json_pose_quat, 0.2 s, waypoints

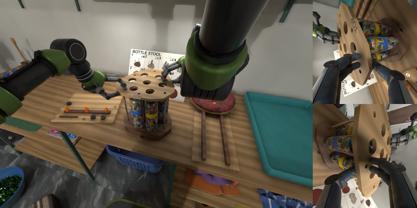R 550 -86 257, -34 71 -61, -30 54 79, 15, tips 0 -15 144, 12 18 145, -12 17 146. L 421 89 256, 55 -58 -60, -39 46 -80, 15, tips 0 15 144, 12 -18 145, -12 -17 146. Base. Camera -35 -180 604, 74 18 -64, 24 -97 0
{"right": {"position": [0.550, -0.086, 0.257], "rotation": [0.087, 0.217, -0.872, -0.430], "gripper": 0.015, "thumb": [0.000, -0.015, 0.144], "index": [0.012, 0.018, 0.145], "middle": [-0.012, 0.017, 0.146]}, "left": {"position": [0.421, 0.089, 0.256], "rotation": [0.173, -0.318, 0.836, -0.412], "gripper": 0.015, "thumb": [0.000, 0.015, 0.144], "index": [0.012, -0.018, 0.145], "middle": [-0.012, -0.017, 0.146]}, "base": [0.000, 0.000, 0.000]}

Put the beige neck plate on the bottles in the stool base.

{"right": {"position": [0.547, -0.089, 0.250], "rotation": [0.081, 0.223, -0.879, -0.414], "gripper": 0.001, "thumb": [0.000, 0.012, 0.128], "index": [0.012, -0.007, 0.135], "middle": [-0.012, -0.007, 0.135]}, "left": {"position": [0.418, 0.088, 0.248], "rotation": [0.168, -0.319, 0.845, -0.394], "gripper": 0.000, "thumb": [0.000, -0.013, 0.128], "index": [0.012, 0.006, 0.135], "middle": [-0.012, 0.008, 0.135]}}
